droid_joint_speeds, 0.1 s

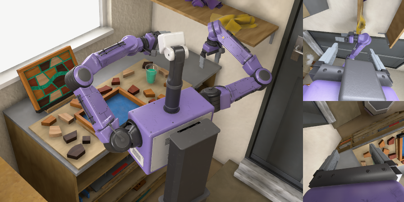R joints 75 101 132 113 42 151 134, 343 -476 281, 0 0 -100, 0 100 0, 94. L joints 135 17 73 97 26 -22 15, 402 -213 456, 0 -98 -22, -16 -22 96, 94. Torso joints 755. Base. Camera -858 768 1457, 61 -45 -65, -55 -83 5

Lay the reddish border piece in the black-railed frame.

[-0.01, 0.00, 0.02, 0.00, -0.01, 0.02, -0.01, 0.00, 0.07, 0.07, -0.05, 0.12, -1.19, -1.19, 1.36, 0.00, -0.002, 0.000, 0.000, 0.00]
